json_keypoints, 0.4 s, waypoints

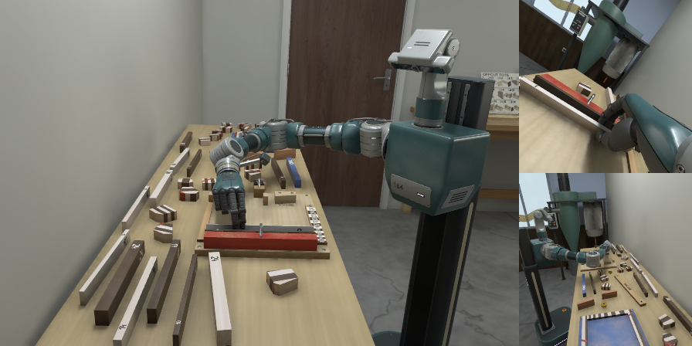R 565 -95 870, 11 45 -89, 41 79 45, 8, tips 15 34 125, 24 58 125, 6 57 126, -10 43 56, -22 42 51. Base. Camera 1009 742 1316, -49 -82 -32, -86 50 3
{"arm": {"points": [551.6, -148.6, 976.3, 559.5, -106.2, 863.4, 571.2, -84.1, 876.0], "thumb": [15.0, 34.5, 124.6], "index": [23.5, 57.9, 125.5], "middle": [6.4, 57.2, 125.9], "ring": [-10.0, 42.6, 55.7], "little": [-22.1, 41.6, 50.5]}, "base": [0.0, 0.0, 0.000]}

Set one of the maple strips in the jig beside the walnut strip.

{"arm": {"points": [554.9, -143.8, 976.5, 560.5, -106.2, 858.6, 584.8, -59.8, 890.6], "thumb": [14.9, 16.9, 124.6], "index": [23.5, 76.7, 125.4], "middle": [6.5, 76.4, 125.8], "ring": [-10.0, 40.5, 63.3], "little": [-21.1, 39.3, 57.1]}, "base": [-0.1, 0.0, 0.000]}
